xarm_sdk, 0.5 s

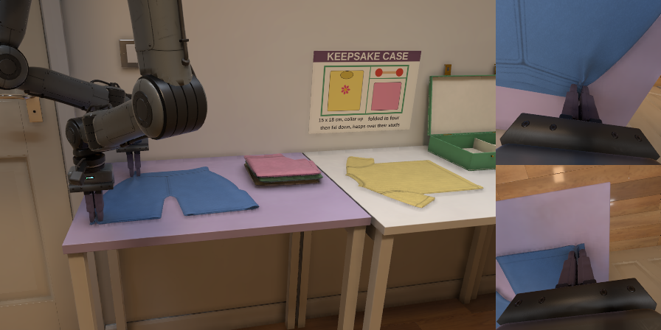R 33 48 15, 0 1 -100, -89 45 1, 7. L 239 265 15, 0 0 -100, -89 45 0, 9. Base. Camera -261 -843 455, 62 71 -33, 76 -66 1
right.set_servo_cartesian([32.9, 48.1, 14.6, 179.7, 0.5, -116.6])
right.set_gripper_position(64)
left.set_servo_cartesian([238.9, 265.0, 15.3, -179.9, -0.1, -116.5])
left.set_gripper_position(79)
base.move(0.0, 0.0, 0.0)

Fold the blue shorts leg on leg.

right.set_servo_cartesian([33.9, 45.7, 11.7, 179.9, 0.3, -116.7])
right.set_gripper_position(72)
left.set_servo_cartesian([240.2, 264.5, 13.2, -179.7, 0.1, -116.5])
left.set_gripper_position(75)
base.move(-0.3, 0.0, 0.0)
